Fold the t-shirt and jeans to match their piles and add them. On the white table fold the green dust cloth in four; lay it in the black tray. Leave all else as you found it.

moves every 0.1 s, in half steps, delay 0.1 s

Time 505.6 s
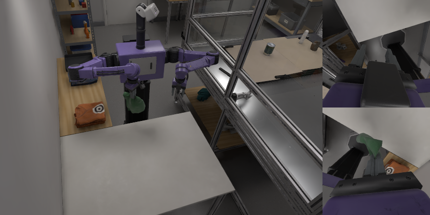C544 R475758536501600499448500414004e392713533 L551769560501600499401501516060e614723615

L509506491 B500500490
B498500480
B497500471
B495500464
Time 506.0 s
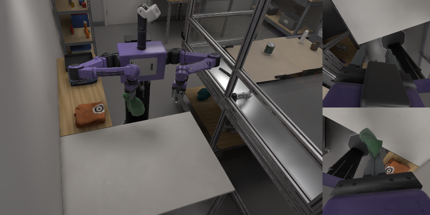C544 R471758535500600500444500417004e388713538 L549770556500600500402500521060e613724609

B494500458
R502502497 L502502497 B493500451
B493501444
R496500502 L497498500 B493501438
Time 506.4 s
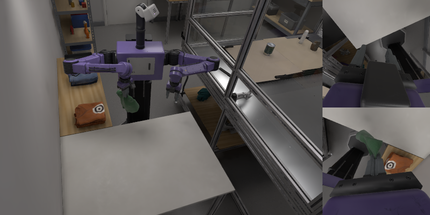C544 R458758539500600500434500425004e376713553 L538770549500600500406500534060e609724594

B492501433
B491501429
R500500500500502500500 L500500500 B490501425
B490501421
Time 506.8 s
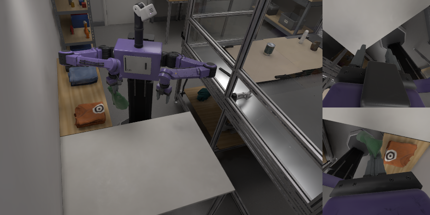C544 R440758549500600500420500440004e362713579 L520770543500600500414500552060e598723573

B489501417
B489501414
B489501412
R500498503 B489501411
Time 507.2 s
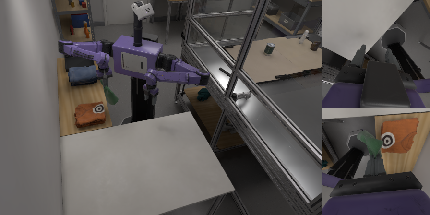C544 R421758565500600500408500461004e353713613 L498770540500600500429500571060e581723550

L500500500 B488501410
B488501410
B489501410
B489501411
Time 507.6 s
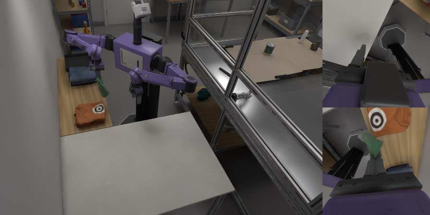C544 R406758587500600500401500486004e352713650 L474770543500600500449500586060e557723531

B489501413
B489501415
B490501418
B490501422
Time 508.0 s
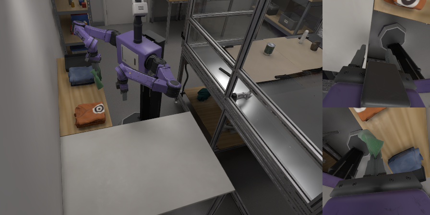C544 R398758610500600500400500510004e360713684 L452770551500600500472500596060e530723520

B491501426
B491501431
R501500498 B492501436
B492501442
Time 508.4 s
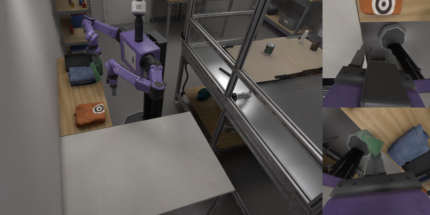C544 R395758630500600500404500529004e373713710 L437770561500600500491500600060e507723516

B494501448
L501500498 B494501454
L501500498 B495501461
B496501468
